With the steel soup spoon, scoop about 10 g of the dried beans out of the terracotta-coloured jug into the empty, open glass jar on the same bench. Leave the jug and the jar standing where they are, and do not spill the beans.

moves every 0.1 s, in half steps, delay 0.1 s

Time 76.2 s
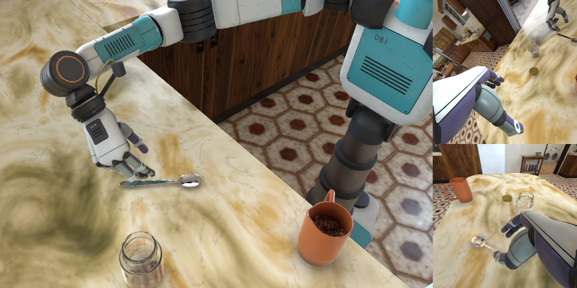C547 R468637370553582521522511403046t514518622i523580623m506577623r491530575l482531565e488598443 L561592281500600500598500519093t515510622i521397619m504395623r487394619l472398598e655583300

R500430500i500498500l500501502
R500442500i500497500r500501502l500501504
R502456500
R502472500l500500503
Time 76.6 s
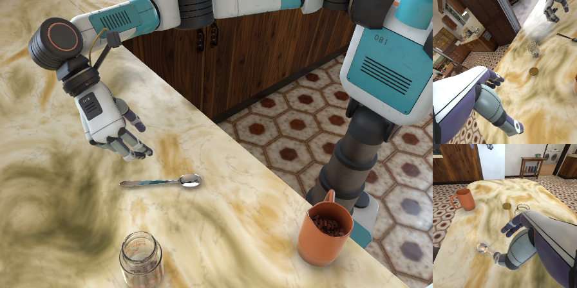C547 R468624370553582521522511403046t514517622i523578623m506578623r491531578l482532569e487592443 L561592281500600500598500519093t515510622i521397619m504395623r487394619l472398598e655583300

R500488502
R500496500
hold
hold
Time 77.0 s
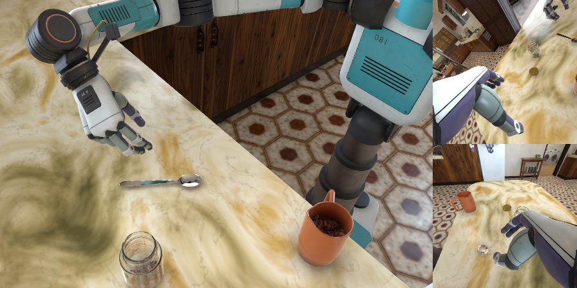C547 R468623370553582521522511403045t514517622i523578623m506578623r491532579l482532570e487591443 L561592281500600500598500519093t515510622i521397619m504395623r487394619l472398598e655583300

hold
hold
hold
hold
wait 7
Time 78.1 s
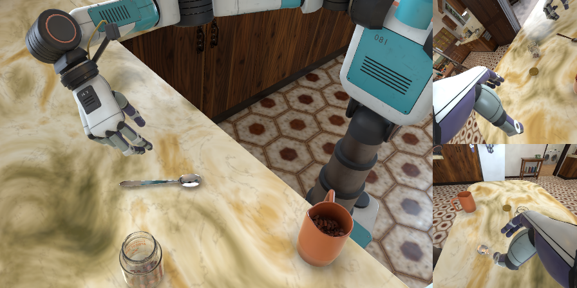C547 R468623370553582521522511403045t514517622i523578623m506578623r491532579l482532570e487591443 L561592281500600500598500519093t515510622i521397619m504395623r487394619l472398598e655583299

hold
